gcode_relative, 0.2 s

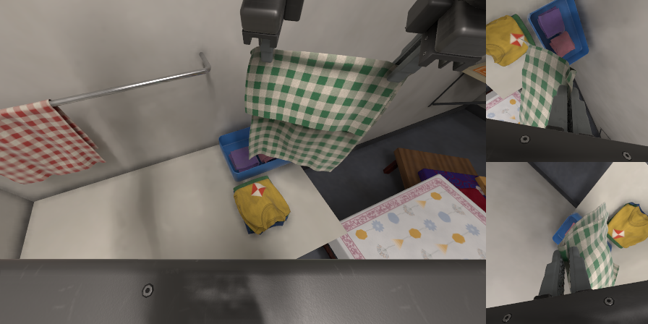R 406 -254 602, 40 -11 -91, -87 25 -42, 9. L 466 -45 601, 41 -12 -91, 87 -24 42, 3. Base. Head 0 56. Camera 118 0 759, 56 0 -83, 0 -100 0

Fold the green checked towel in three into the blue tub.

T1 G91 G1 X0.3 Y-0.1 Z-0.1 A0.0 B0.0 C0.0 S5.1
T2 G91 G1 X0.3 Y-0.1 Z-0.1 A0.0 B0.0 C0.0 S5.0
M100 (base) 1.0 0.0 0.0
